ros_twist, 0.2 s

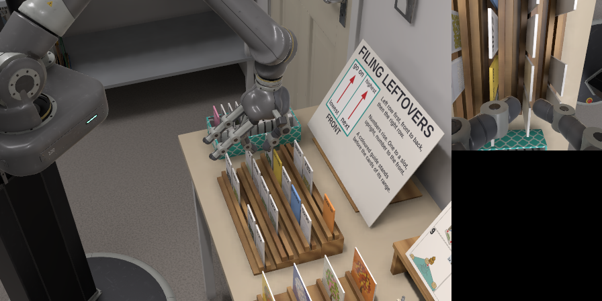R 453 345 955, -8 -9 -99, -65 -75 12, 12, tips 0 -19 176, 30 124 157, 0 17 178, -30 124 157. Base. Camera 1039 -619 1946, -43 61 -67, 84 54 -5

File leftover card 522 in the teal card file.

twist: {linear: {x: 0.160, y: -0.171, z: 0.002}, angular: {x: 0.03, y: -0.03, z: 0.01}}
gripper: {position: 0.012}
thumb: {thumb_x: 0.000, thumb_y: 0.000, thumb_z: 0.000}
index: {index_x: 0.000, index_y: 0.000, index_z: 0.000}
middle: {middle_x: 0.000, middle_y: 0.000, middle_z: 0.000}
ring: {ring_x: 0.000, ring_y: 0.000, ring_z: 0.000}
cmd_vel: {linear: {x: 0.000, y: 0.000}, angular: {z: 0.00}}
